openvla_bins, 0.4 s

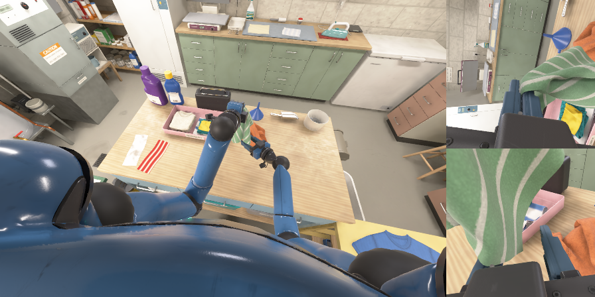R 132 -44 816, -58 -51 63, 80 -51 32, 51. L 75 -172 623, 34 -51 79, -9 82 57, 6. Base. Camera 851, 0 -53 -85

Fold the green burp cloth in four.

128 128 128 128 128 128 97 128 128 128 128 128 128 12 128 128 128
